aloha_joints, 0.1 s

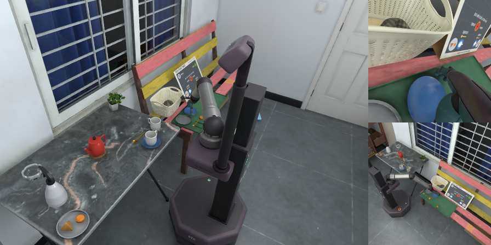R joints 56 80 -1 53 6 16 -7, 459 -570 525, -6 8 -99, 57 -81 -10, 96, tips 15 -30 113, 21 124 112, 4 124 114, -12 125 110, -29 121 89. Torso joints 501. Base. Camera -244 1042 1771, 33 -71 -62, -88 -47 7
[0.976, 1.388, -0.021, 0.924, 0.110, 0.286, -0.116, 1.00, 0.015, -0.030, 0.113, 0.021, 0.124, 0.112, 0.004, 0.124, 0.114, -0.012, 0.125, 0.110, -0.029, 0.121, 0.089, 0.501, 0.000, 0.000, 0.000]

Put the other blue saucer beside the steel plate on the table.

[0.980, 1.396, -0.015, 0.946, 0.110, 0.253, -0.122, 1.00, 0.015, -0.031, 0.112, 0.021, 0.124, 0.113, 0.004, 0.124, 0.114, -0.012, 0.124, 0.110, -0.029, 0.121, 0.089, 0.501, 0.000, 0.000, 0.000]
